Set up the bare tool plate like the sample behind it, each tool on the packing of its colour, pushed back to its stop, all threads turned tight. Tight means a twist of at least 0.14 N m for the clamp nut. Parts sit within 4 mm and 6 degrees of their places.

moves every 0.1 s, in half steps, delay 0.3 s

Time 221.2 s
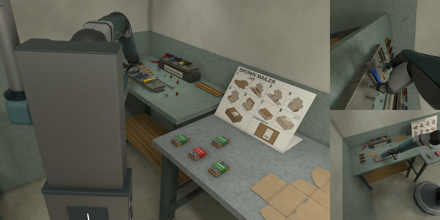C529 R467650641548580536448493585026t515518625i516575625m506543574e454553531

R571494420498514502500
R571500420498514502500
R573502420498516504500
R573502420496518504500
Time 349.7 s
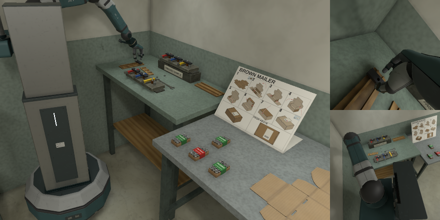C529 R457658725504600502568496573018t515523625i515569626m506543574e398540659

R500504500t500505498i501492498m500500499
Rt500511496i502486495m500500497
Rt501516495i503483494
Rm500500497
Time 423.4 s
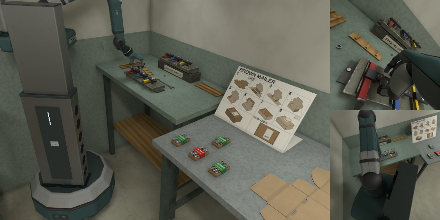C529 R461654658502600501591498541009t514529607i518563608m506543574e421515635

R480498475498500500500
R498498472496500498500
R514502475494500498500t499500501
R518502475i500496499
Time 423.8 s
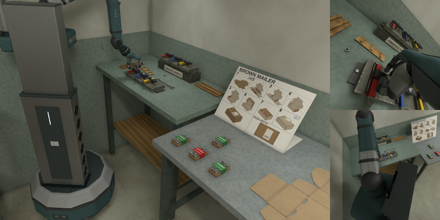C529 R457654660502600503591497541008t518531606i518564608m506543574e420515638

R511500483
R504500492498500500500
hold
R500500500i500501500
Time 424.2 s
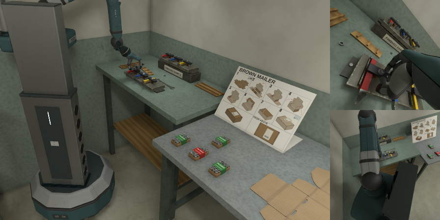C529 R460654655504600500591497541008t517530607i518564608m506543574e421515635

R502500500
R510500507
R517500513
R511498521502500500500
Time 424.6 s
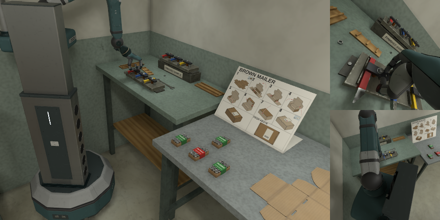C529 R460654654504600499591497542008t517531607i518563608m506543574e421515634

R498500524504500502500
R492500528504500502500i500499500
R492500530504500500500t504501499
R485500513
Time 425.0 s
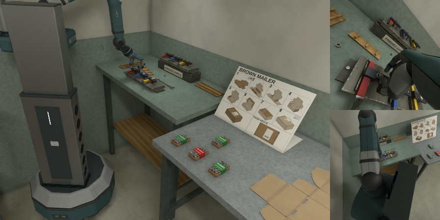C529 R462654657503600500591497542008t515530607i518564608m506543574e421515635

R476500495
R481498479
R496500476496500500500
R506502474494500500500t499500500
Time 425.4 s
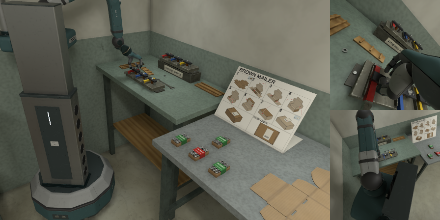C529 R459654661502600502591497542008t518530606i518563608m506543574e420515638

R508502472
R517500485498500498500
R526500506
R519500519502500500500
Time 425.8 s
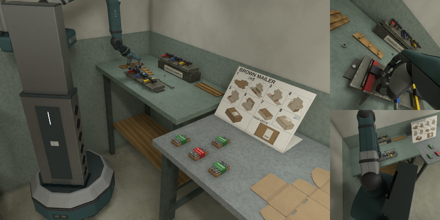C529 R458654656503600500591497542008t518531606i518565608m506543574e421515636

R502500524504500502500
R494500528504500502500
R492500530504500502500t504501500
R485500513
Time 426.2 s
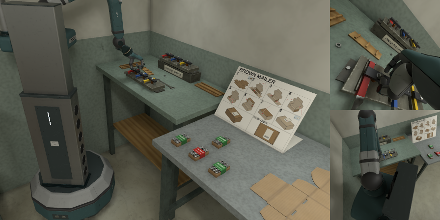C529 R462654657503600500591497542008t515530606i518563608m506543574e421515635

R476500495t503502499
R483500479t500500499
R498498474496500498500
R506500474496500498500
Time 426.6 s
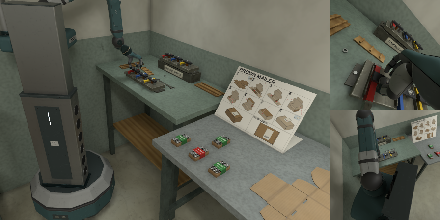C529 R459654661502600502591498542008t518530607i518563608m506543574e420515637

R508502472496500498500
R517502487
R526500506
R519500519502500502500
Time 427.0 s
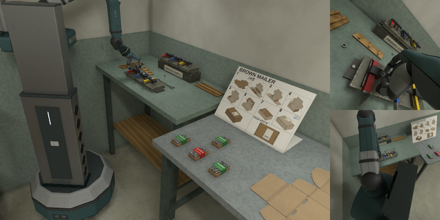C529 R458654656503600500591497542009t518530606i518565608m506543574e421515636

R502500524
R494498528504500502500t500501500
R492498528504500500500
R485500513504500500500t502502500
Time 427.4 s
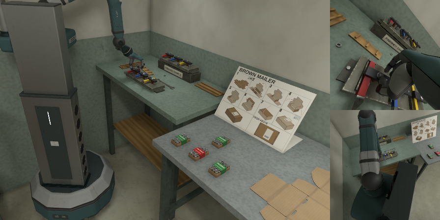C529 R462654657503600500591498542009t517529607i518563608m506543574e421515635

R478500495t502502499
R483500481498500500500t501501500
R498500474496500498500
R510500475496500498500
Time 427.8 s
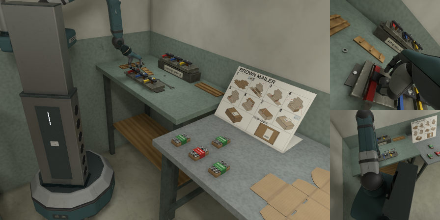C529 R459654661502600503591497542008t518530607i518563608m506543574e420515637

R514500471496500500500t499500500
R509500481
R504500494498500500500
hold
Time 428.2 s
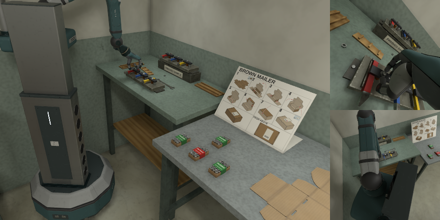C529 R459654656503600500591497542008t518531607i518564608m506543574e421515636

hold
R500490498t500496500i500503500
R504478500
R524474507502504500500
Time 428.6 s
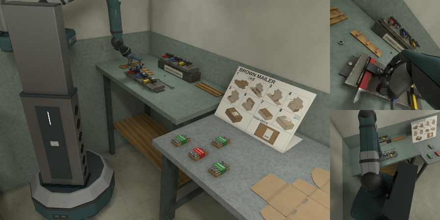C529 R460654654503600499591498542007t517531607i518563608m506543574e421515634

R545476515504508500500
R569486522506510502500
R584494529508512502500
R592498532508512502500
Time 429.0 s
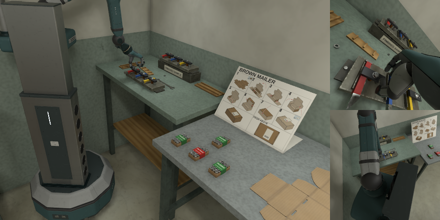C529 R463650655503600500592497540012t517527607i518566608m506543574e420512633

R596498530508514502500
R596500530510514501500
R594500530510512501500
R592506530508512501500
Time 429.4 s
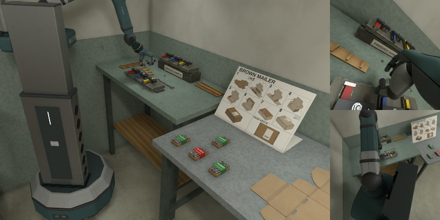C529 R481648662501600505595497532013t517527607i518566608m506543574e422515633

R586516527508512501500
R563536520506508500500
R537552512504506500500
R518556505
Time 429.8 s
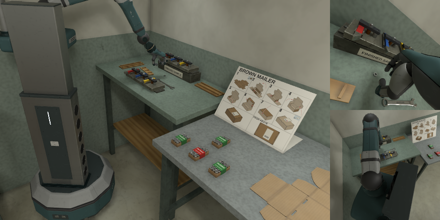C529 R501649669500599512597497523013t517527607i518566608m506543574e426524634

R506550500
R500536498
R498522498
R498510500
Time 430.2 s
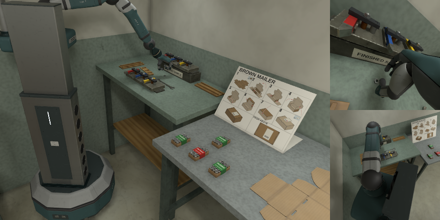C529 R509660671500599514598498519013t517527607i518566608m506543574e430538635

hold
R500500500
hold
R500502500
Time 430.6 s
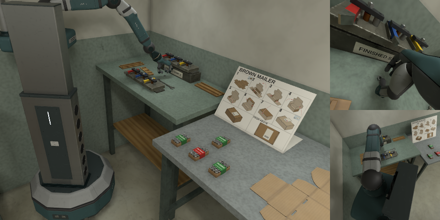C529 R508664671500599514598497519013t517527607i518566608m506543574e431543635

R500508500
R500516500
R500520500
R500522500
R500518500
R500512500
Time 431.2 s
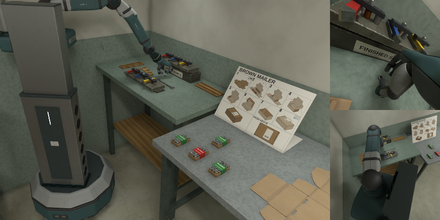C529 R508666671500599514598497519013t517527607i518566608m506543574e431545635

hold
hold
Rt500505500i500495500
R500502500
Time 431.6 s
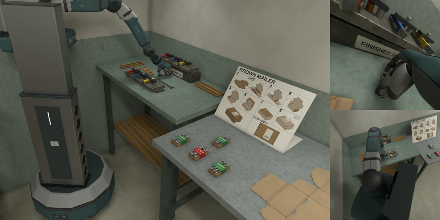C529 R508670671500599514598497519013t517527607i518566608m506543574e432548635

Ri500495500
Ri500495500
Ri501495500
Rt500502500i501495500
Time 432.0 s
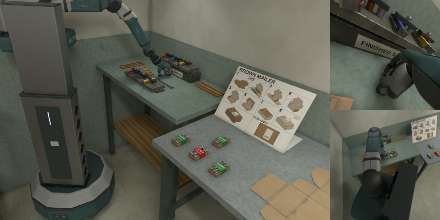C529 R508670671500599514598497519007t517531606i518562608m506543574e432548635

Rt500501500i500499499
Rt500501499i500498498m500500499
Rt500503498i500497497m500500497
Ri501496498
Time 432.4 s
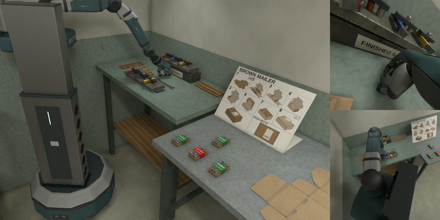C529 R508670671500599514598497519003t517532606i519558608m506543574e432548635

Ri501496499m500500497
Ri501495499m500500497
Rm500500497
Rm500500497
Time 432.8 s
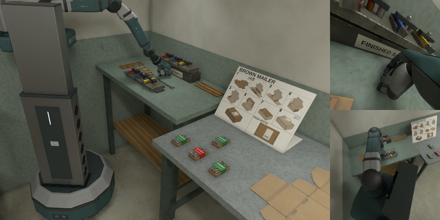C529 R508670671500599514598497519002t518533606i518558607m506543572e432548635

hold
R500498500m500500497
R500488500
R500474500t500502499m500500497
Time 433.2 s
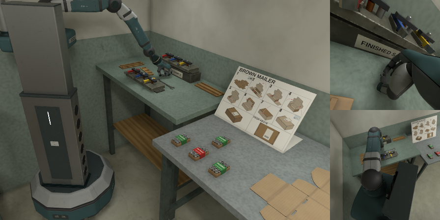C529 R508670671500599514598497519002t518533606i519558608m506543568e432548635

R498452500t500504499i500495498
R496434496t500502499i500496498m500501498
R481424483500502500500t500502499i500498499m500501500
R462428466500504500500m500501502
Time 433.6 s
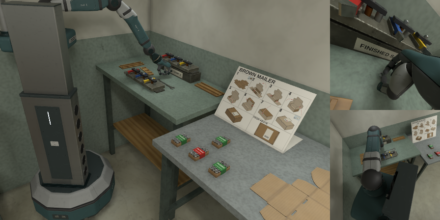C529 R508666671500599514598497519001t518534606i519556608m506543565e431546635

R441452446500506502500m500500503
R426480431500508502500
R420496427500510502500t500502500i500497499
R422500427500510502500t500502500i500497499m500500499
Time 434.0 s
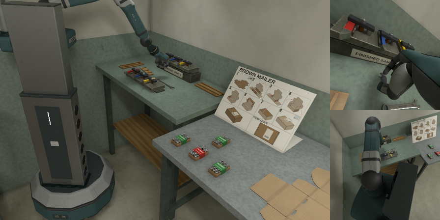C529 R503651666501599515598496517001t518534606i518556608m506544565e429530633

R439502444500508502500t500504501i501497501m500500508
R472502472i500498501
R494502494500502502500t500504501
Rt500504500i500499500
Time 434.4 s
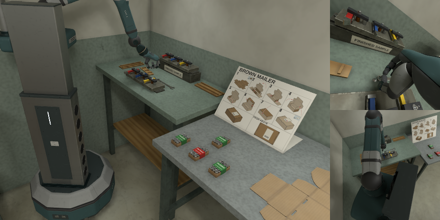C529 R487650651501599515599497510000t518537605i519553607m507544566e426518627

Rt500500499
Rt500501498i501497498m500500498
Rt500502498m500500497
R500498500t500502499m500500497
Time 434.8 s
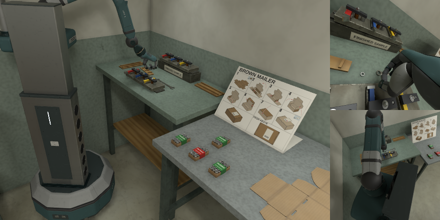C529 R485650649501599515600498509000t518540607i519552608m507544574e425517626

R500488500m500500497
R500478500m500500497
R500476500
R500480500
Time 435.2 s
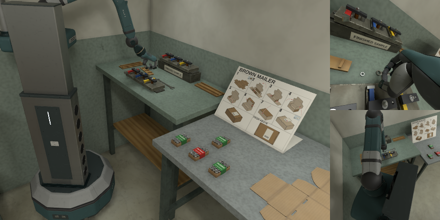C529 R485649649501599515600498509000t518540606i520551607m507544571e425517626

R500488500m500500499
hold
hold
hold
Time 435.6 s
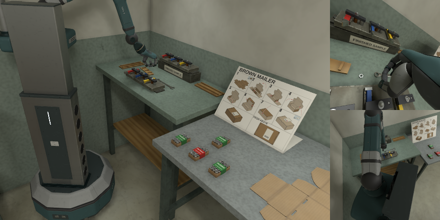C529 R485645649501599515600498509000t518540606i520551607m507544569e423513625

Rt500501501i499500502
Rt501491511i497512513m500500501
Rt497473518i495534519m500500503
Rt499459517i495548513m500500502
Rt498460507i499538503m500500505
Rt500473499i501519498
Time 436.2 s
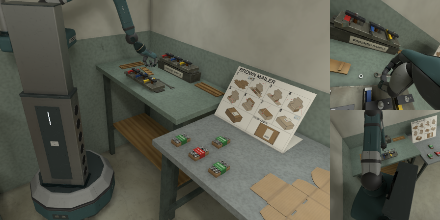C529 R485645649501599515600498509000t518535612i518558616m507544569e423513625

Rt499486497i501509498
hold
hold
R500496500t500504501i500497501
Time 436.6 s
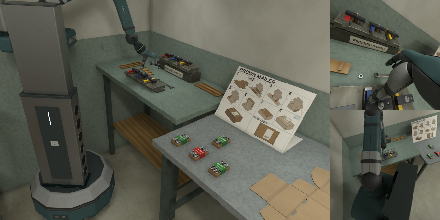C529 R485645649501599515600498509066t516492624i515602625m507544574e423513625

R500494500i500494501
R500490500t500507501i500494501
R500486502t500507500i500497500
R500486504498498500500i500501499
R499486508498494498500t500505500i500503498
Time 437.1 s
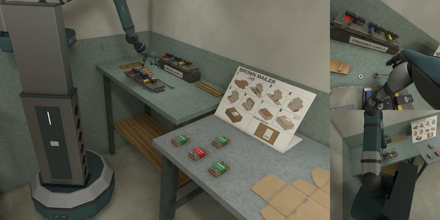C529 R485644649501599515600498509066t515491624i515601625m507544574e423512625

R501488510496492498500t500506500i500508498
R503492512496492500500t500507500i500509498
R503494514494490500500t500506500
R503496514494488498500t500506500
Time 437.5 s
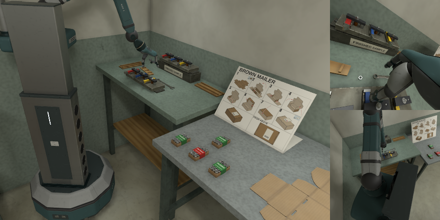C529 R485641650501599514599498511055t515498624i515593627m507544574e422510625

R503498516494488498500t500506500
R503498518494488498500t500505500
R503500518492486498500t500505500
R503504518492486498500t500505500
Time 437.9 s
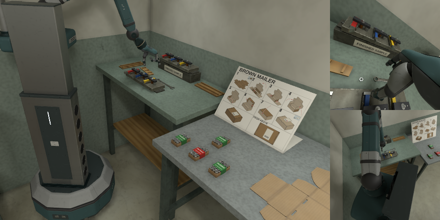C529 R485640652501599510598497518052t515506624i515602625m507544574e421509626

R503508518492488498500
R503514518494488498500t500503500
R503522516494488498500t500503500
R501528514494490498500
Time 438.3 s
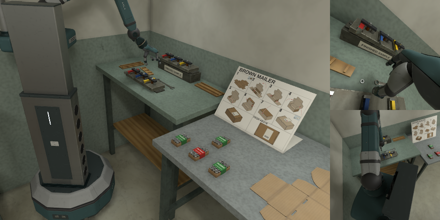C529 R486640656502600505596497528046t516512624i515602625m507544574e421510628

R501530510496494498500
R500530506t500499500i500497501
R500530504500498500500t500503500i500493502m500500498
R500528502t500502500i500495500m499500500
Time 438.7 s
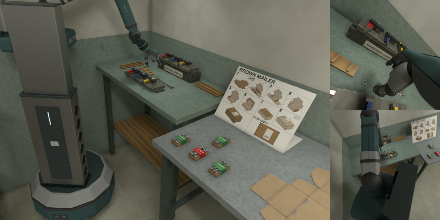C529 R487645659504600500593497536043t516515624i515602625m507544574e422514631

R500524500
R500520500i500501499m500500501
R500518500t500501500i500503498
R500516500i500504498
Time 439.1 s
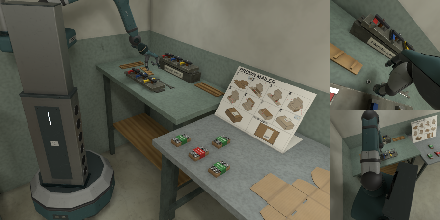C529 R487651660504600500593497538038t516517624i515596627m506544573e425519632

R500514500t500497500i500506498
R500510500t500501500i500504499m500500499
R500508500i500505498m500500501
R500506500i500504498
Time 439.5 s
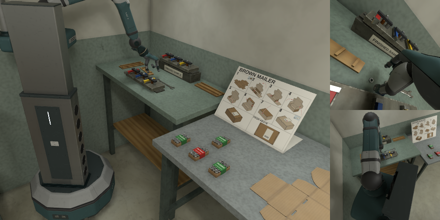C529 R487655660504600500593497538036t516518624i515593627m506544574e426523633

Rt500502500i500504498m500500501
Ri500504498
Rt500502500i500504498
Ri500504498
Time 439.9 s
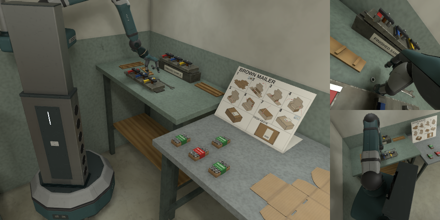C529 R487657660504600500593497538036t516518624i515594627m506544574e427525633

Rt500499500i500506499m500500499
Rt500503500i500502500m500500498
Rt500502500i500503498m500499500
Rm500500501
Rt500501500i500500499m500500501
Rt500501500i500497499
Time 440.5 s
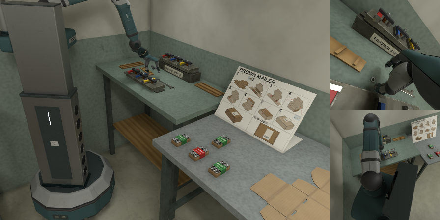C529 R487657660504600500593497538035t516520624i515596627m506544574e427525633

Ri500495500
Ri500495500
Rt499501500i499494500
hold
Rt500496500i500495500
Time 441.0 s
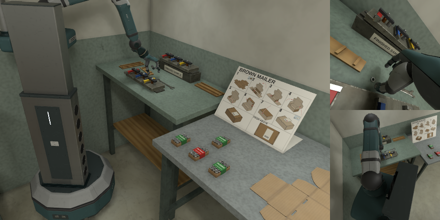C529 R487657660504600500593497538031t516522624i516592625m506544574e427525633

Rt500496500i500495500
Ri500495500
Rt500498500i500495500
Ri500495500
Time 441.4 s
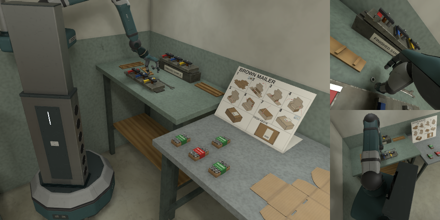C529 R487657660504600500593497538029t515521624i515586625m506544574e427525633

Rt500499500i500495500
Rt500499500i500495500
Ri500495500
Ri500495500
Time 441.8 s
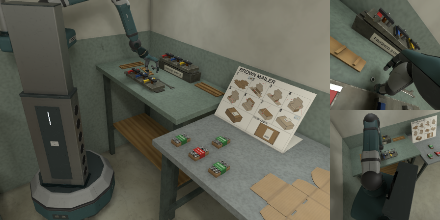C529 R487657660504600500593497538028t515518624i515580625m506544574e427525633

Ri500495500
Ri500495500
Ri500495500
Ri500495500
